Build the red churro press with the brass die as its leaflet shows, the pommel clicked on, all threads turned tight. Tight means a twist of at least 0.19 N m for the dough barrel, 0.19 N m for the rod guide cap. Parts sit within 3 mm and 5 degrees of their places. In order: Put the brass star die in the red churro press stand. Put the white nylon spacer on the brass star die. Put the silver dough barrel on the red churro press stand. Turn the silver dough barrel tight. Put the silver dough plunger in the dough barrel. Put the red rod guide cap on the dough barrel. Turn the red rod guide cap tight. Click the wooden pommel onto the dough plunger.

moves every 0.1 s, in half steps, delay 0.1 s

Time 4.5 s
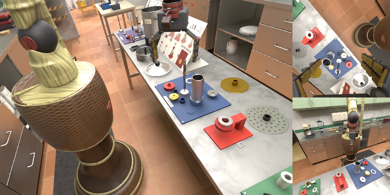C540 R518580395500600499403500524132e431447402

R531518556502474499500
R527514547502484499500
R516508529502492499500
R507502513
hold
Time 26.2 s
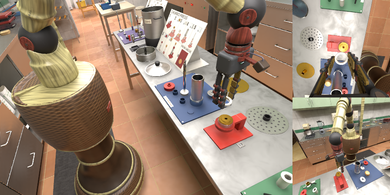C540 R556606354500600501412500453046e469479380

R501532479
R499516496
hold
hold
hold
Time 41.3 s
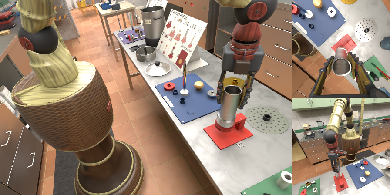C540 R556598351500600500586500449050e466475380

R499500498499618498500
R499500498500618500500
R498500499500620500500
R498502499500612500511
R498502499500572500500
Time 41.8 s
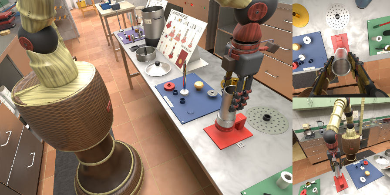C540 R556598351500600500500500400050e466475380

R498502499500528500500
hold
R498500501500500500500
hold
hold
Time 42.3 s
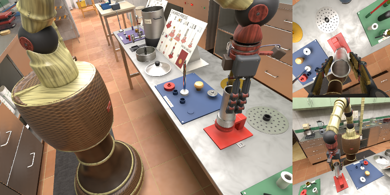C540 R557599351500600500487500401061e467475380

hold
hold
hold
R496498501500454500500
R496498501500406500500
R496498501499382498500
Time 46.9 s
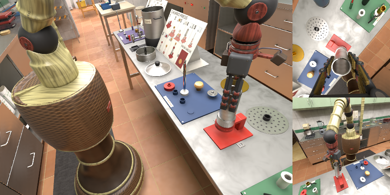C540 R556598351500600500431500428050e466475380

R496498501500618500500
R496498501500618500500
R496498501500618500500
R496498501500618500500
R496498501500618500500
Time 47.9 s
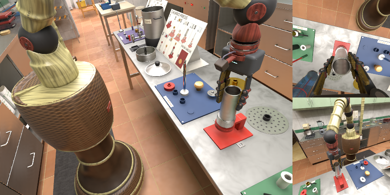C540 R556599351500600500461501592050e466475380

R498498501502620499500
R498498501502618499500
R498498501502618499500
R498498501502618499500
R498498501502620499500
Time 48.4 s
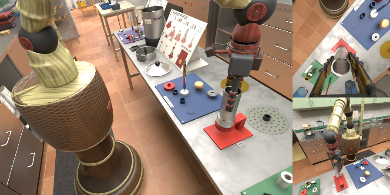C540 R556599351500600500560500580050e466475380

R498498501502620499500
R498498501500620500500
R498498501499618498500
R498498501499618498500
R498498501499618498500
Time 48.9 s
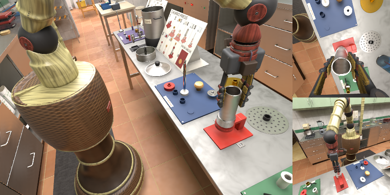C540 R556599351500600500599500488050e466475380

R498498501500618500500
R498498501500618500500
R498498501500620500500
R498498501500620500500
R498498501500618500500
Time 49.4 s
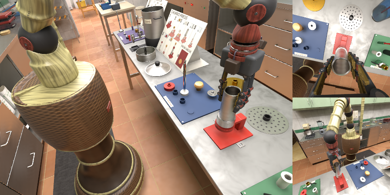C540 R556599351500600500539500408050e466475380

R498498501500610500511
R498498501500572500500
R498498501500530500500
hold
hold
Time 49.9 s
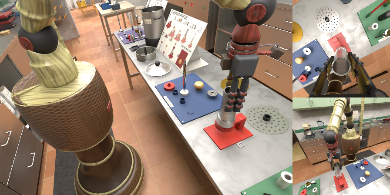C540 R556599351501600500488500401052e466475380

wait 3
R496498501
hold
hold
R496498501500454500500
R496498501500408500500
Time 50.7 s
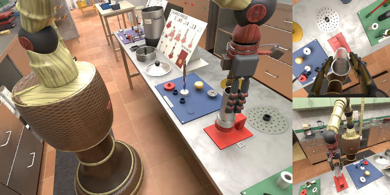C540 R556599351500600500490500401061e466475380

R498498501500382500500
R498498501500382500500
R498498501500382500500
R496498501499382498500
R496498501499380498500
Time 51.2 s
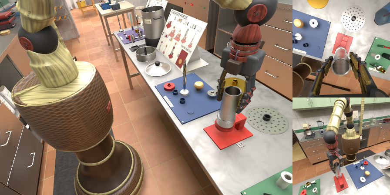C540 R556599351500600500579500438061e466475380

R496498501500380500500
R498498501500382500500
R498498501500382500500
R496498501500382500500
R496496501500382500500
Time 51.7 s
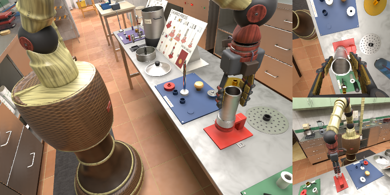C540 R556599351500600500593500537061e466475380

R496498501499382498500
R498498501499382498500
R496498501500382500500
R498496501498380501500
R498498501500380500500
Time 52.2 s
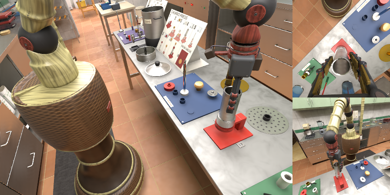C540 R556599351500600500504500600061e466475380

R499498502500382500500
R498498501499382498500
R496498501499382498500
R496498501500382500500
R496498501500382500500
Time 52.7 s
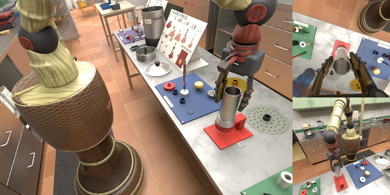C540 R556599351500600500422500563061e466475380

R499498502500382500500
R496498501499382498500
R498498501499380498500
R496498501500380500500
R499498502500382500500
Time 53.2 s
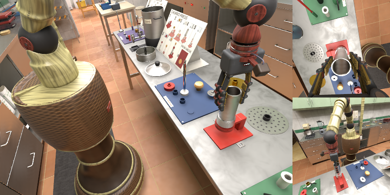C540 R556599351500600500407500464061e466476380

R499498502499390498500
R496498501499428498500
R496498501500470500500
Re532524496
R498498501500500500478
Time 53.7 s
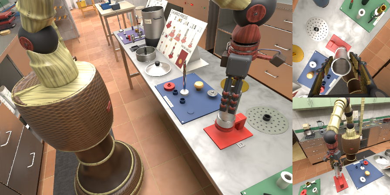C540 R556599351500600500447500415061e467475380

hold
R496498501
hold
hold
hold
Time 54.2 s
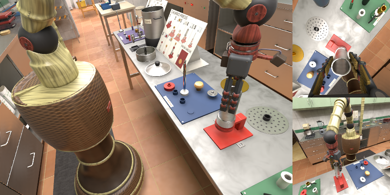C540 R556599351500600500447500415052e467475380

hold
hold
hold
hold
hold
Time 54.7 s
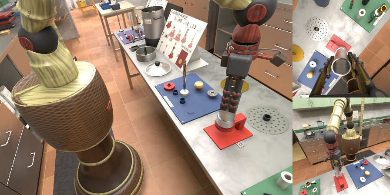C540 R556599351500600500447500415050e467475380

hold
R496498499
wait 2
R496500499500548500500
R496500499500594500500
R496500499500618500500
R496500499500618500500
R496500499500620500500
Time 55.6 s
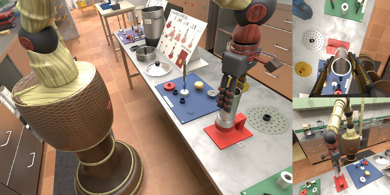C540 R556599351501600500408500462050e466475380

R496500499500620500500
R496500499500620500500
R496500499500620500500
R496500501500620500500
R496500501502620499500
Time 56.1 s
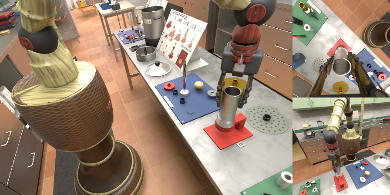C540 R556599351500600500420501560050e466475380

R496500501502620499500
R496500501500618500500
R496500501501618502500
R498500501502618499500
R498500501502620499500
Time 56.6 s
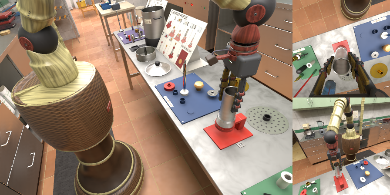C540 R556599351500600500512500599050e467475380

R498500501502620499500
R498500501502618499500
R498500501500618500500
R498500499499618498500
R498500499499620498500
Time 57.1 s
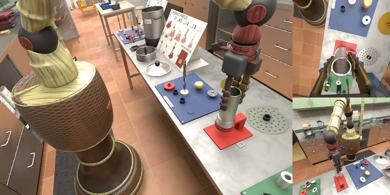C540 R556599351500600500592500539050e467475380

R498500499500620500500
R498500499500618500500
R498500499500618500500
R498500499500618500500
R498500499500618500500
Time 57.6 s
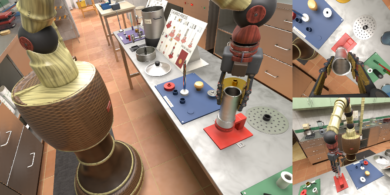C540 R556600351500600500580500440050e467475380

R498500499500618500500
R498500499500620500500
R498500499500612500511
R496500499500572500500
R496500499500530500500
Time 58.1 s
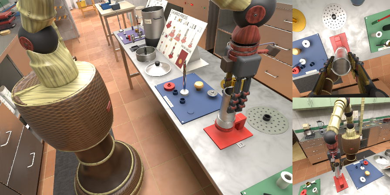C540 R556600351500600500493500400050e467475380

R498498499
hold
hold
hold
hold
hold
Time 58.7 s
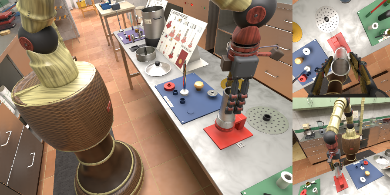C540 R556600351500600500488500401061e467475380

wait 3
R497498503500454500500
R497498503500410500500
R498498501500386500500
R498498501500384500500
R498498501499384498500
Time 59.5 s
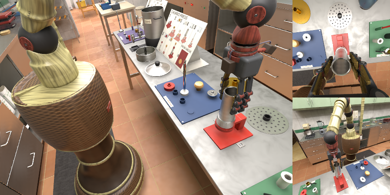C540 R556600351500600500546500411061e467476380

R496496501499384498500
R496496501500384500500
R496498501500384500500
R498500501500384500500
R498498501500384500500
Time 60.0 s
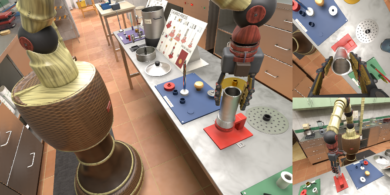C540 R556600351500600500600500493061e467475380

R496498501500384500500
R496498501500384500500
R496498501499384498500
R498496501499392498500
R498498501500430500500
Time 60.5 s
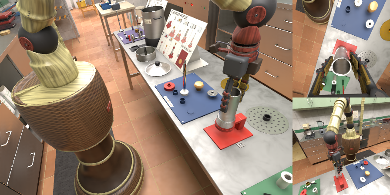C540 R556600351501600500559499581061e466475380

R498498501500470500500
hold
R496498501500500500478
R496498501
hold
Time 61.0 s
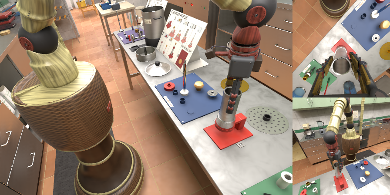C540 R556600351500600500539500592061e467475380

hold
hold
hold
hold
hold
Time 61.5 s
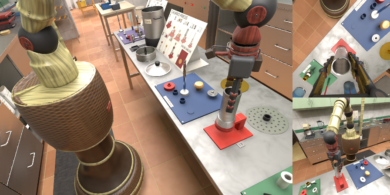C540 R556600351500600500539500592050e467476380

hold
hold
R496498501500540500500
R496498501500580500500
R496498501500600500500
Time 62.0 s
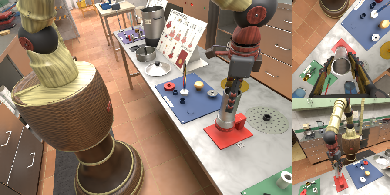C540 R556600351500600500555499584050e467475380

R496498501500600500500
R496498501500602500500
R496498501500602500500
R498498501500602500500
R498498501500600500500
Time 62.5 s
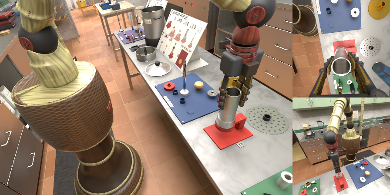C540 R556600351501600500600499510050e466475380

R498498501500600500500
R498498501501602502500
R498498501501602502500
R498498501500598500500
R498498501500584500500
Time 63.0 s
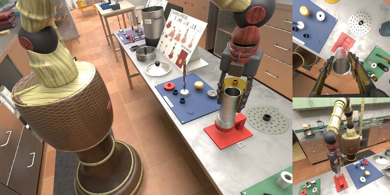C540 R556600351500600500570500429050e467475380

R498498501500568500500
R498498501500550500500
R498498501500538500500
hold
R500498500499510498500
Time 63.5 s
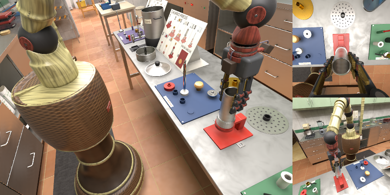C540 R556600351499600500531500405050e467476380

hold
hold
R498498501499502498514
hold
hold
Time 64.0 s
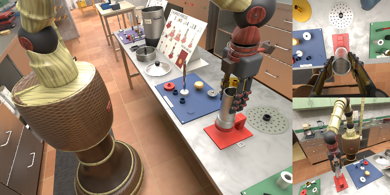C540 R556600351500600500530500405050e467476380

hold
hold
hold
hold
hold
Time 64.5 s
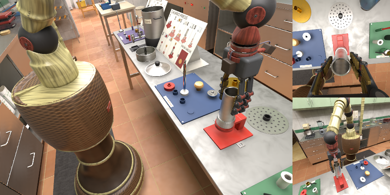C540 R556600351501600500529500404064e467475380

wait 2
R498486501
R498470501
R498444501
R496424501500500500488
R495410505500498500500
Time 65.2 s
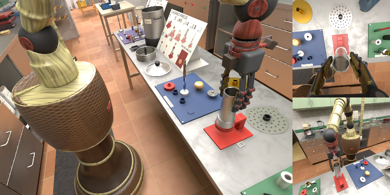C540 R556593351501600500529500404064e463471381

R492412517500492500500
R482428542501482502500
R472448567501474502500
R464472590501466502500
R461486603500462500500
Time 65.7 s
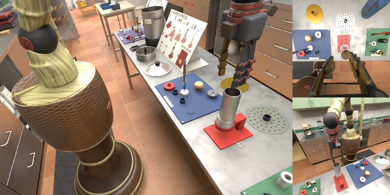C540 R552576360501600500542500409052e455461388

R458500606500462500500
R458510606500464500500
R457516604501462502500
R457520603502462501500
R459522602502462501500
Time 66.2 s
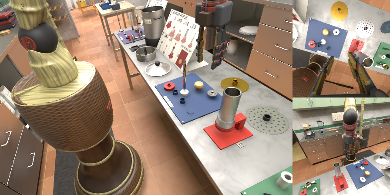C540 R542577387501600499570499428052e447455400

R458524600502462501500
R460526598500464500500
R462526591502466499500
R466524575502476501500
R475516554502486501500
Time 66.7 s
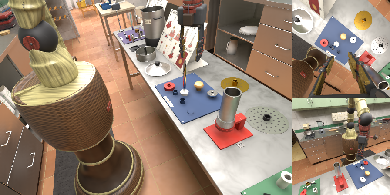C540 R533584412501600499589499454052e443454409

R485510531502494499500
R493504512
R497500503
hold
hold
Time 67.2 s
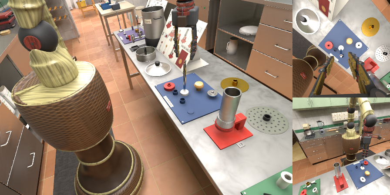C540 R531586418501600500591499457052e443454411

hold
hold
hold
R497498495
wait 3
R495506497500500500476
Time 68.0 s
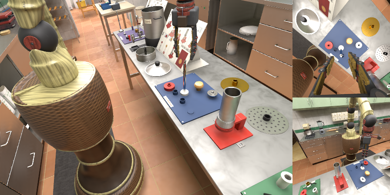C540 R531586418501600500590499457052e443454411

R497516495
R496534493
R497550495
R497560497
R498558499
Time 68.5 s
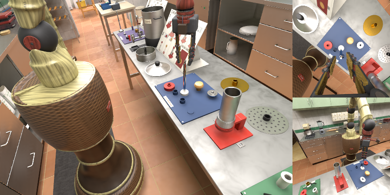C540 R531596417500600500590500457029e448458411

R496548499
R496534499
R498518499
R498508499
Re538518502
